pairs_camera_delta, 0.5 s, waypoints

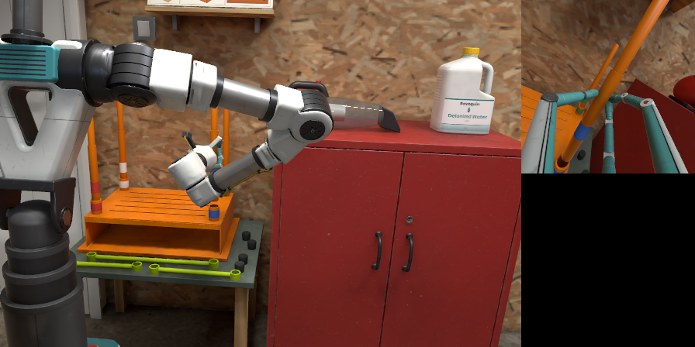R -140 -84 1425, 18 -26 95, 98 7 -17, 13, tips 0 -28 198, 3 4 199, -3 4 199. Base. Camera 1154, 3 -96 -28

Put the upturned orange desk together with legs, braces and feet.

position x=+0 y=+9 z=+1 rotation rx=+0.7 ry=-0.1 rz=+0.3 grip=+34 thumb thumb_x=+0 thumb_y=+34 thumb_z=-12 index index_x=-40 index_y=-25 index_z=-27 middle middle_x=+40 middle_y=-25 middle_z=-27 | base forward=+0 left=+0 turn_left=+0.0
